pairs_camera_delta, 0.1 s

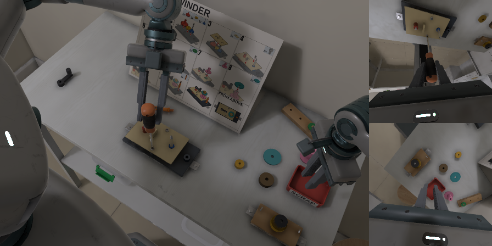R 299 133 778, -3 53 85, -9 -84 53, 20. L -84 -14 784, -14 95 28, 98 17 -7, 33. Base. Camera 850, 3 -53 -85

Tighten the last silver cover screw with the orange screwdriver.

R: position x=+0 y=+0 z=+0 rotation rx=+0.0 ry=+0.0 rz=+0.0 | L: position x=-1 y=+3 z=+5 rotation rx=+0.1 ry=-0.2 rz=-0.4 grip=-10 | base forward=+0 left=+0 turn_left=+0.0
